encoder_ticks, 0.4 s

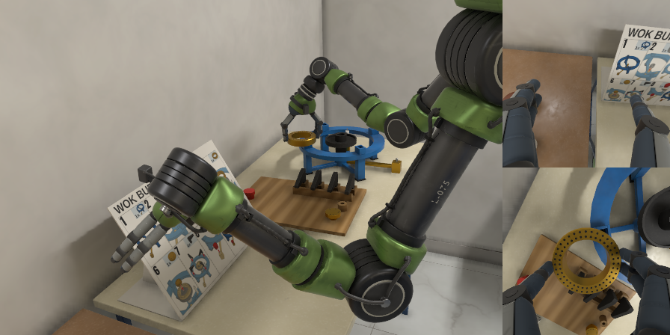R joints 26 30 85 33 -88 116, 655 -450 166, 12 -14 -98, -76 -65 0, 92, tips 0 -55 145, 12 54 146, -12 53 147. L joints 35 20 114 62 -111 76, 591 399 286, 67 0 -74, 0 -100 0, 126, tips 0 75 145, 12 -74 147, -12 -74 147. Torso joints 688. Base. Camera 73 916 719, 46 -79 -41, -88 -47 -8
2349,2392,3017,2419,1043,3372,92,0,-55,145,12,54,146,-12,53,147,2445,2277,3349,2749,785,2907,126,0,75,145,12,-74,147,-12,-74,147,688,0,0,2048

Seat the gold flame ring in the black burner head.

2504,2404,3013,2480,954,3263,77,0,-33,145,12,35,146,-12,36,147,2445,2277,3349,2749,785,2907,126,0,75,145,12,-74,147,-12,-74,147,688,0,0,2048
